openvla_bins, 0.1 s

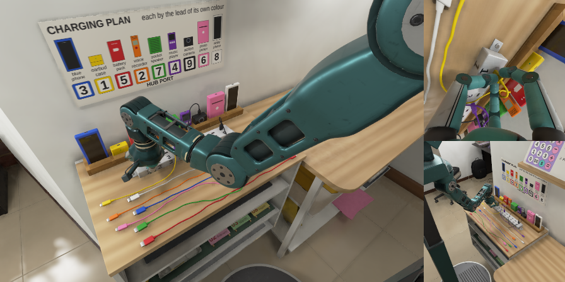R -222 63 741, -33 30 89, -47 -87 12, 9, tips 0 -1 144, 17 10 151, -15 9 152. Base. Camera 592, 1 -74 -67

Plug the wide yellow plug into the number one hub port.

129 127 124 130 127 129 15 128 128 128 128 127 128 128 128 128 128 128 128
